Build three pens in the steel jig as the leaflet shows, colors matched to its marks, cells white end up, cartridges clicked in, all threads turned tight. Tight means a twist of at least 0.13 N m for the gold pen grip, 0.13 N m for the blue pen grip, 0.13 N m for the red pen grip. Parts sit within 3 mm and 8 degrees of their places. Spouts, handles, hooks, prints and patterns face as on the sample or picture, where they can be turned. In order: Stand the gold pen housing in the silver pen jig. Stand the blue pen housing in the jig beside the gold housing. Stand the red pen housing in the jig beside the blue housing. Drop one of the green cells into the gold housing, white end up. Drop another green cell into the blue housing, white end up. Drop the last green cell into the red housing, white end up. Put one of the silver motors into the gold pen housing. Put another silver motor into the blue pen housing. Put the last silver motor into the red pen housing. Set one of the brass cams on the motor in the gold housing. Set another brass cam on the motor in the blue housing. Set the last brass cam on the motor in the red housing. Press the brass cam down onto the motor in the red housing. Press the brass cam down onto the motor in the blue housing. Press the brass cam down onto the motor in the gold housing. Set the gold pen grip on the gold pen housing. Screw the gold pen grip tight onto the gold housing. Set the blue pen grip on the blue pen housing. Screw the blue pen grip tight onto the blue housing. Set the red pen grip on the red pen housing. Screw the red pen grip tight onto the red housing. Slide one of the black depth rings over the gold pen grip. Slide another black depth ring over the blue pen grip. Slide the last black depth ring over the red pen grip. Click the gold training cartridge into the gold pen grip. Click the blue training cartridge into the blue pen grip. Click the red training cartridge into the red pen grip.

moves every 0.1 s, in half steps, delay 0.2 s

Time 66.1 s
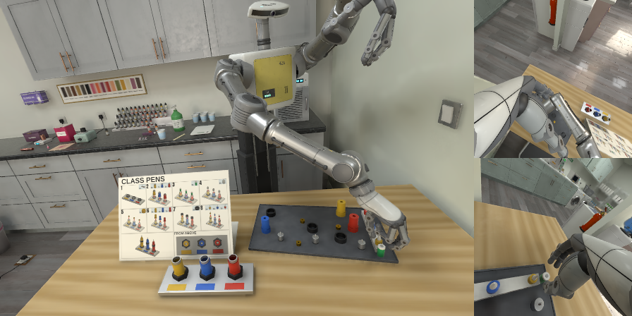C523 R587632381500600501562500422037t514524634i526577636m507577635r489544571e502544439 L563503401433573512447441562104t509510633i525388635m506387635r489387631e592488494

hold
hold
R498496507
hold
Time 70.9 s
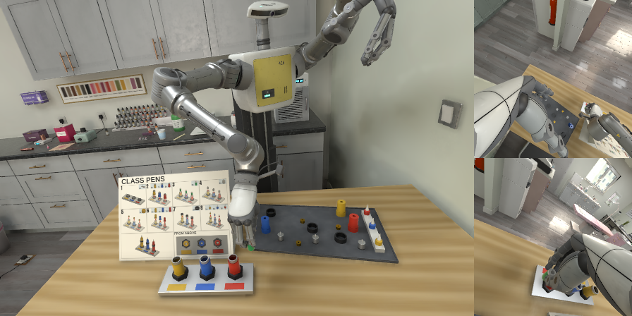C523 R490615374501600500460500408010t516536634i526560635m506563635r489547560e442517444 L563502402433573512447441562104t509510633i525388635m506387635r489387631e592488494

R470518500500508500500t498515495
R491514502t498515495
Rt498515495
Rt498515495
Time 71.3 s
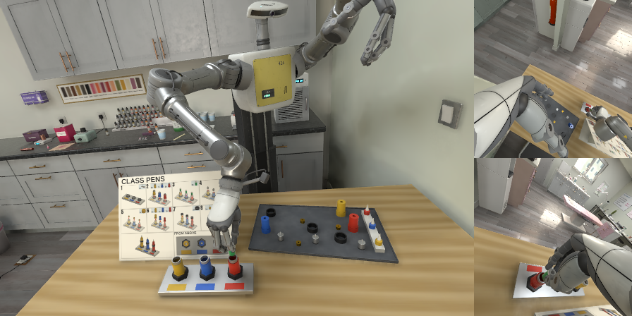C523 R481618373500600500452500412010t516536634i526560635m506563635r489547560e439519445 L563503401433573512447441562104t509510633i525388635m506387635r489387631e592488494

Rt498515495
Rt498515495
Rt497515495
Rt497515495
R501496502t497515495
Rt497515495
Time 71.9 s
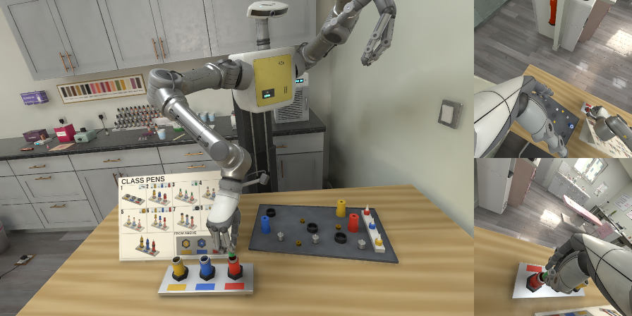C523 R481618373500600500452500412010t516536634i526560635m506563635r489547560e439519445 L563503402433573512447441562104t509510633i525388635m506387635r489387631e592488494

Rt497515495
Rt497515495
Rt497515495
R502500503t497515495
R502504503498500497500t496515495
R502508503t496515495
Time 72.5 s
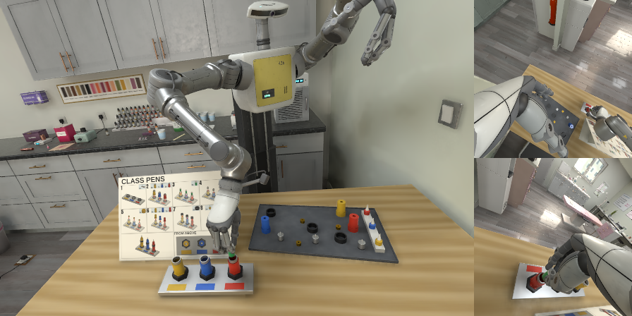C523 R481618373500600500452500412010t516536634i526560635m506563635r489547560e439519445 L563503402433573512447441562104t509510633i525388635m506387635r489387631e592488494

R500508503t496515495
R500512503499500498500t496515495
R501518504t496515495
R501520504t496515495
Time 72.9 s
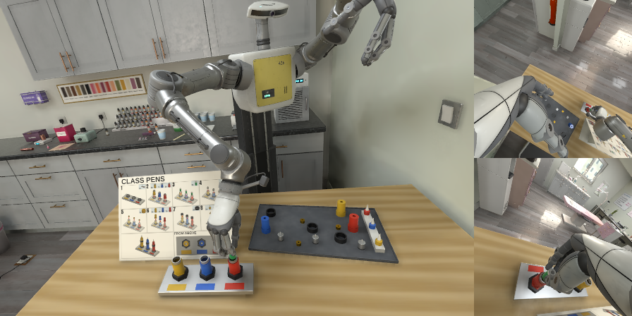C523 R482621372502600499452500412010t516536634i526560635m506563635r489547560e439520445 L563503402433573512447441562104t509510633i525388635m506387635r489387631e592488494

R502516503t496515495
R502510503t495515495
R500504503t495515495
Rt495515495
